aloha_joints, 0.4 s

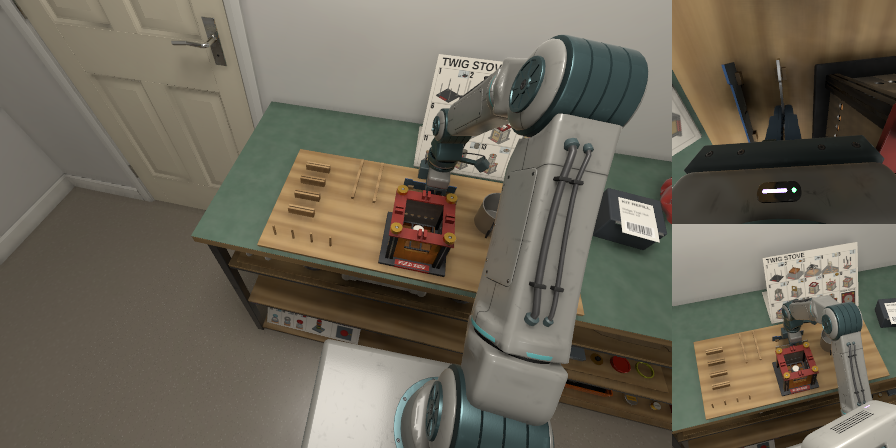R joints 5 44 11 97 -11 44 104, 588 33 42, -7 0 -100, -100 5 7, 3. Torso joints 528. Camera -3 164 709, 57 11 -81, 19 -98 0
[0.084, 0.766, 0.199, 1.685, -0.186, 0.776, 1.820, 0.02, 0.528]

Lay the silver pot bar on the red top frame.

[0.096, 0.564, 0.219, 1.753, -0.156, 0.841, 1.811, 0.03, 0.528]
